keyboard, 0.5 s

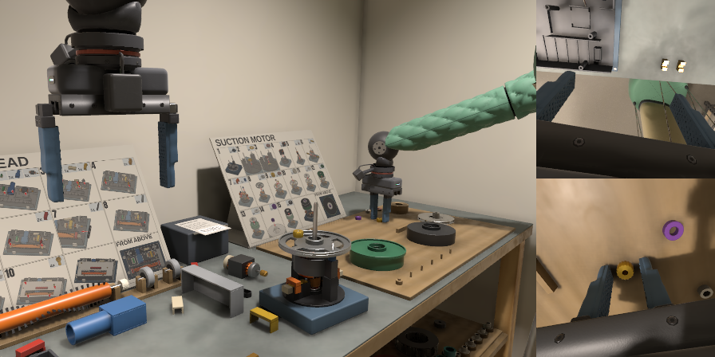R 333 360 1323, 0 100 0, -62 0 78, 32. L -163 97 489, 0 100 0, 79 0 62, 110. Base. Camera 1204, 0 18 98, 100 -1 0

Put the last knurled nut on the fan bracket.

R> r4 x32
